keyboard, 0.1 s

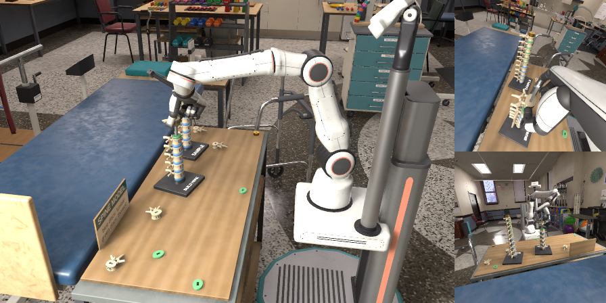R -190 626 1374, -33 94 11, 36 2 93, 21, tips 24 38 154, 24 96 156, 9 64 89, -14 61 79, -31 59 72. Base. Camera 903, 0 48 88, 100 0 0

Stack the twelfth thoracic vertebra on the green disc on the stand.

> a1 f11 x15
